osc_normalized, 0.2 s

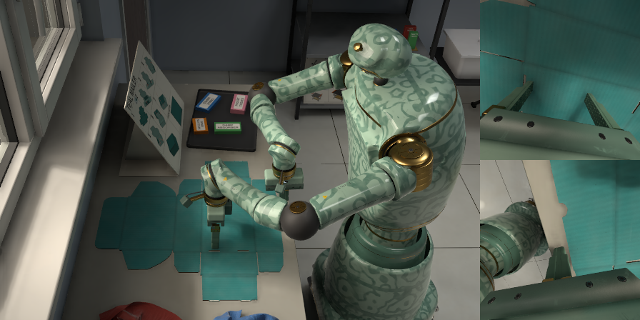R 373 18 733, -7 0 -100, 99 -7 -7, 0. L 591 120 735, 1 0 -100, -6 -100 0, 100. Base. Camera 688 1274 1941, -11 -77 -63, -99 11 4

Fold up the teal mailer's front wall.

[0.043, -0.005, 0.007, 0.002, 0.000, -0.012, 1.00, 0.000, 0.000, 0.000, 0.000, 0.000, 0.000, -0.82, 0.000, 0.000, 0.000]
